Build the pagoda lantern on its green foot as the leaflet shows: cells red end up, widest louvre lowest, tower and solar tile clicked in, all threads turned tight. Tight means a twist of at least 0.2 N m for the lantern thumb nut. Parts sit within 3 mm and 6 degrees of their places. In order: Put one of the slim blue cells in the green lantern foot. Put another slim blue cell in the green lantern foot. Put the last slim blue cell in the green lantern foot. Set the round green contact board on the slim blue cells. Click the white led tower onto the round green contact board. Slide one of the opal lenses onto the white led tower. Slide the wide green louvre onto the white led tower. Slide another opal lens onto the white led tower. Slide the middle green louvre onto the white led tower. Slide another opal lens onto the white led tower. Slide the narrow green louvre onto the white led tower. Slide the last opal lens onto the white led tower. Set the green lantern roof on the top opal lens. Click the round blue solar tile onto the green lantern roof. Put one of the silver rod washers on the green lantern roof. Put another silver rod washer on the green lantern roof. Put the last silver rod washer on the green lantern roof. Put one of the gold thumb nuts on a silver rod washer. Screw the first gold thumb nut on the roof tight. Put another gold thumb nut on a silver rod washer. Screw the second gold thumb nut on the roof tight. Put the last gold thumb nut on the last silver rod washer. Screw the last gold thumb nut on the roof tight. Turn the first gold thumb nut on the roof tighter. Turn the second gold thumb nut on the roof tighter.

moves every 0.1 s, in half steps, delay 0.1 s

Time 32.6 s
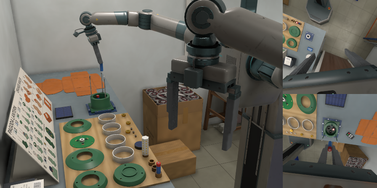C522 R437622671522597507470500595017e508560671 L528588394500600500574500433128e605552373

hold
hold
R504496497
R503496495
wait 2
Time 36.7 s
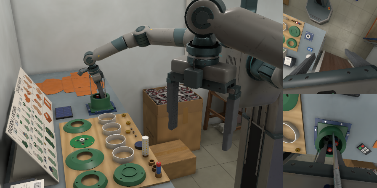C522 R437678670522597507470500595025e503582667 L528588394500600500574500433128e605552373

R502418500e508460511
R502388500e513450516
R502364500e517442515
R504354499e516442514
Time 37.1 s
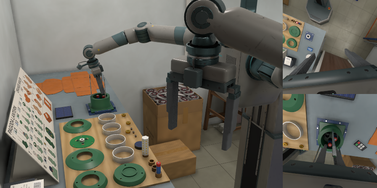C522 R437663670521597507470500595025e506575670 L528588394500600500574500433128e605552373

R504350499e511444508
R504354497e509446503
R508368487
R516390471500496498500
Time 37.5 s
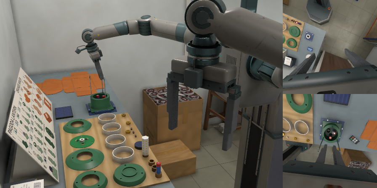C522 R437640670521598507470500595025e508566672 L528588394500600500574500433128e605552373

R530426438500490498500
R546460407500484498500
R556488383501480496500
R560502373501478496500
